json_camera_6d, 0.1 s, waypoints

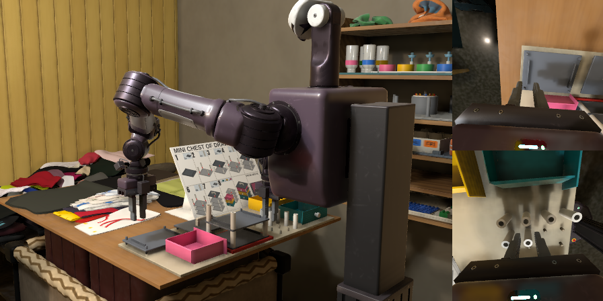R 157 235 1681, 0 99 16, 70 12 -71, 29. L -269 199 1444, 0 99 16, 72 -11 68, 22. Base. Camera 554, 0 -99 -17
{"right": {"position": [0.157, 0.235, 1.681], "rotation": [0.719, -0.111, 0.686, 0.695, 0.119, -0.709], "gripper": 0.029}, "left": {"position": [-0.269, 0.199, 1.444], "rotation": [-0.692, -0.122, 0.711, 0.722, -0.111, 0.683], "gripper": 0.022}, "base": [0.000, 0.000, 0.000]}

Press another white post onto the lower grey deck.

{"right": {"position": [0.157, 0.234, 1.680], "rotation": [0.725, -0.108, 0.680, 0.688, 0.121, -0.715], "gripper": 0.000}, "left": {"position": [-0.270, 0.199, 1.444], "rotation": [-0.693, -0.124, 0.711, 0.721, -0.110, 0.684], "gripper": 0.022}, "base": [0.001, 0.000, 0.000]}
